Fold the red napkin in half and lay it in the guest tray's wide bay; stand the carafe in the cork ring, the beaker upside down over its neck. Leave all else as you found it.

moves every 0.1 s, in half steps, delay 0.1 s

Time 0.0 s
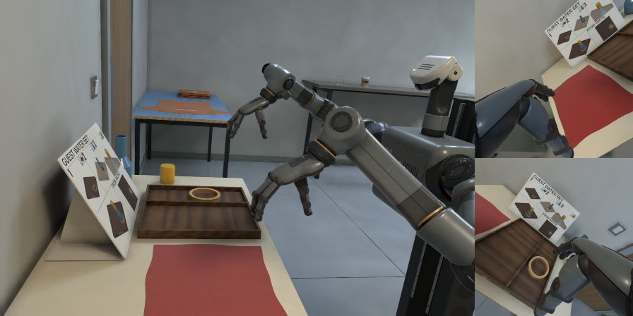C517 R513569565500600500401500484096t517487622i529606624m506607625r482607621e592552632 L530580435500600500598500517096t517513622i529394623m506393625r482393621e617581395

hold
B504500503
B514500511
B527501523
L492506495 B539501535
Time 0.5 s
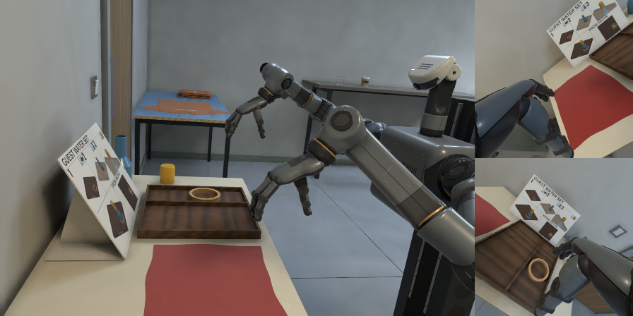C517 R509568562499600500402499482096t517487622i529606624m506607625r482607621e588552631 L529579432499600499598501519096t517513622i529394623m506393625r482393621e616581394

R490506493 B549502543
R494502494 B557503548
L500500498 B561503551
B562503550
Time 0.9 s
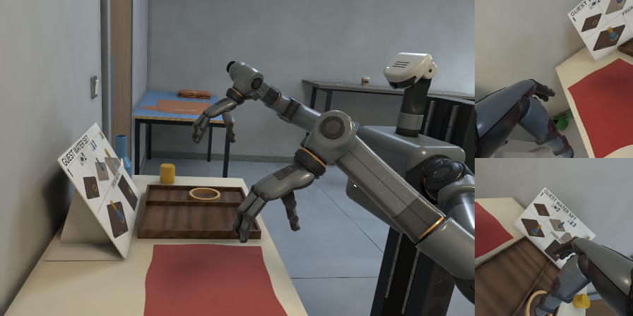C517 R482569535500600500405500469096t517487622i529606624m506607625r482607621e554553616 L519580410500600499595500533096t517513622i529394623m506393625r482393621e612581386

B560503549
B555502546
B546502538
B536501529
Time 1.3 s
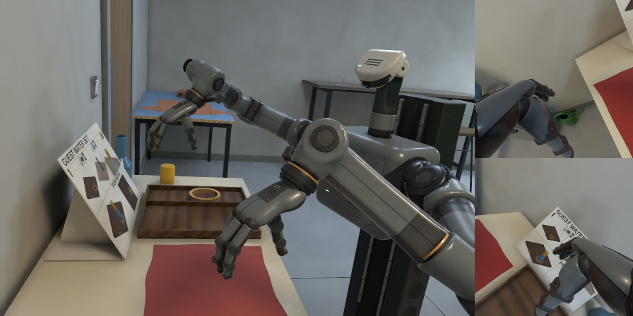C517 R456569503500600500411500455096t517487622i529606623m506607625r482607621e515553593 L511581384500600500589500546096t517513622i529394623m506393625r482393621e608581374

B524501519
R505496508 L504496506 B510500507
hold
hold
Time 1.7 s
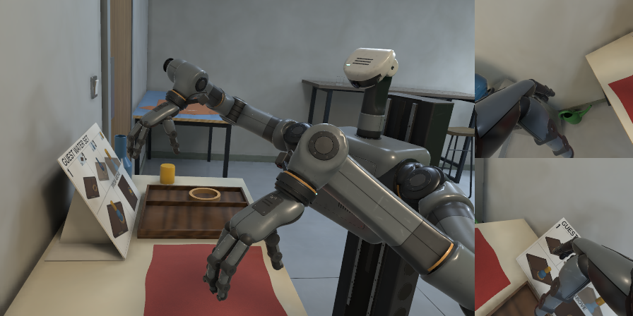C517 R448569491500600500413500451096t517487622i529606623m506607625r482607621e500553582 L509581375500600500586500550096t517513622i529394623m506393625r482393621e606581369

hold
hold
hold
hold
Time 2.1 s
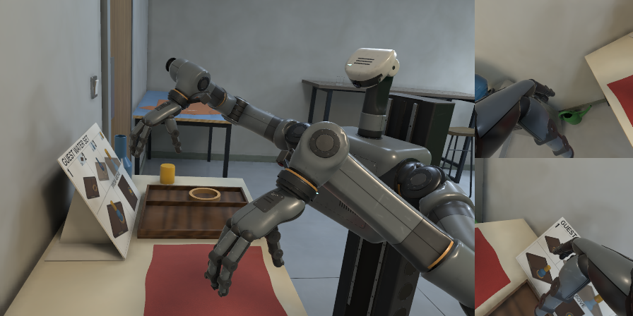C517 R449569493500600500413500451096t517487622i529606623m506607625r482607621e501552583 L510580376500600500587500550096t517513622i529394623m506393625r482393621e606581369

hold
hold
R500500498
R500500500500502500500t500502501i500498501m500498500r500498500 Lt500498501i500502501m500502500r500502500
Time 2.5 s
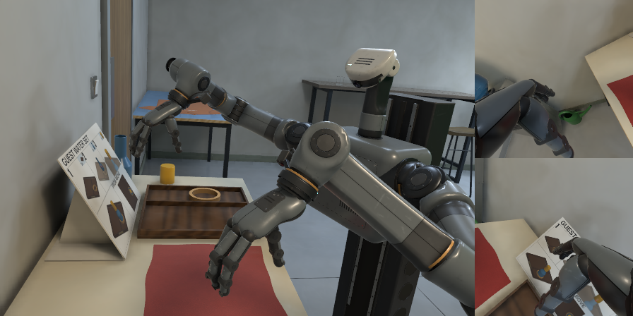C517 R449569493500600500413500451096t517487622i529606623m506607625r482607621e501552582 L510580377500600499587500550096t517513622i529394623m506393625r482393621e606581369

R498504502500516500500t500507502i499493501m500492500r501492500 L500500502500508500500t500493502i499507501m500508500r501508500
R496510506500534500500t500511501i499489501m500488500r501488500 L502500502500518500500t500489501i499511501m500512500r501512500
R496514506500550500500t500510501i499488500m500488500r501489500 L502500502500524500500t500490501i499512500m500512500r501512500
R494516506502560500500t500512500i499489500m500488500r501488500 L500502502502528500500t500488500i499511500m500512500r501512500
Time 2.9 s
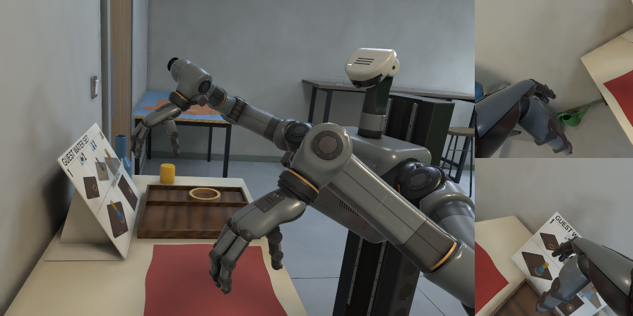C517 R449570494500600500406500467084t517496624i528596625m506597625r483597621e500552582 L510580377500600499591500542084t517504624i528404625m506403625r483403621e607581369

R494516506502568500500t500511500i499488500m500488500r501488500 L500502506502532500500t500489500i499512500m500512500r501512500
R496518506502570500500t500511500i499488500m500488500r501488500 L501502508500534500500t500489500i499512500m500512500r501512500
R498518506502570500500t500512500i499488500m500488500r501488500 L503504514500534500500t500489500i499512500m500512500r501512500
R502518506502570500500t500510500i500495500m500495500r500495500e475486456 L505506520500534500500t500490500i500505500m500505500r500505500
